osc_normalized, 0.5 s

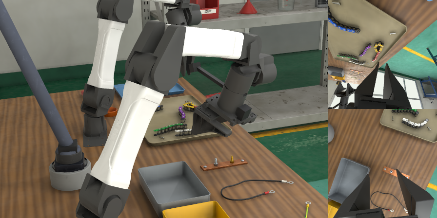R 330 0 921, -24 30 -92, 74 67 2, 71. L 362 470 918, 23 -43 -88, 90 44 2, 18. Camera 98 -1217 1422, 10 93 -35, 99 -12 -3

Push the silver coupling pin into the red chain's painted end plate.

[0.000, 0.000, 0.000, 0.000, 0.000, 0.000, -1.00, -0.004, 0.000, 0.013, 0.000, 0.000, 0.000, -1.00]
